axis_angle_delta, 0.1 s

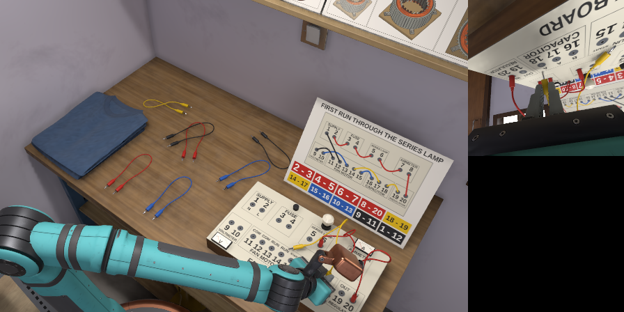R 175 -543 112, 50 -54 -67, 73 68 0, 10. Camera -350 -359 1153, 66 6 -75, 9 -100 -1

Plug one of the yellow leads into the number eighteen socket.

position: 0.5 -0.6 -1.1; rotation: -0.30 -0.50 -0.81 0.2; gripper: 0.0
